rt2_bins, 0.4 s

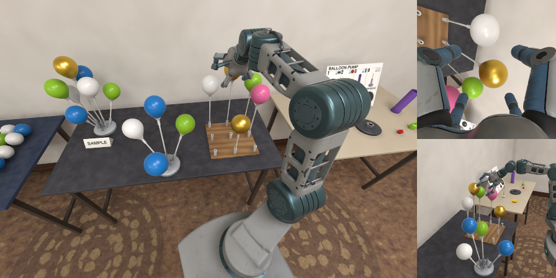R 651 -200 1206, 73 -14 -67, 46 -63 62, 120, tips 0 -70 157, 69 0 158, 0 69 158, -69 0 158. Base. Camera 13 136 1564, 62 -23 -75, -34 -94 0

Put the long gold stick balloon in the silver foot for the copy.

0 157 97 127 143 120 94 63 128 128 128 128 128 128 128 128 128 128 128 128 128 128 128
